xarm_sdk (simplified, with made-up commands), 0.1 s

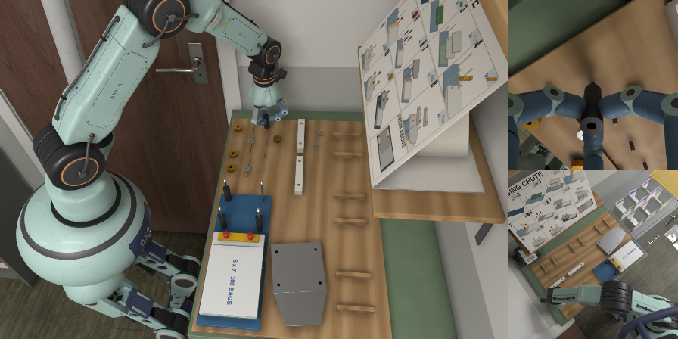R 366 361 53, 0 0 -100, 50 -87 0, 13, tips 0 -15 132, 12 7 132, -12 7 132. Base. Camera 482 -574 932, -12 64 -76, 99 11 -6
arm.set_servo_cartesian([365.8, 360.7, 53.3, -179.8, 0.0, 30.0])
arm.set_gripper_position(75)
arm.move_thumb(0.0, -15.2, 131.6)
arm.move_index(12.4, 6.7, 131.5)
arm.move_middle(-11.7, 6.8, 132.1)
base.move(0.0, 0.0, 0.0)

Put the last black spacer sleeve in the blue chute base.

arm.set_servo_cartesian([367.1, 343.0, 66.3, -179.8, 0.0, 30.0])
arm.set_gripper_position(0)
arm.move_thumb(0.0, -11.3, 129.2)
arm.move_index(6.1, 3.4, 127.4)
arm.move_middle(-5.3, 2.9, 128.0)
